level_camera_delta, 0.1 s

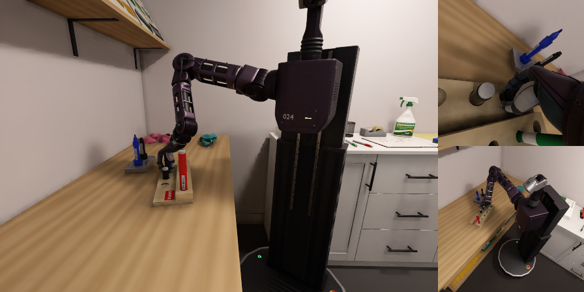R -210 315 774, 0 100 0, -90 0 43, 24, tips 13 20 104, 20 56 106, 5 57 105, -8 34 56, -18 33 50. Base. Camera 1146, 0 27 96, 100 0 0

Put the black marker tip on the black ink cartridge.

R500500500500500500493t500504500i500496500m500496500r500499499l500499500 B500500500
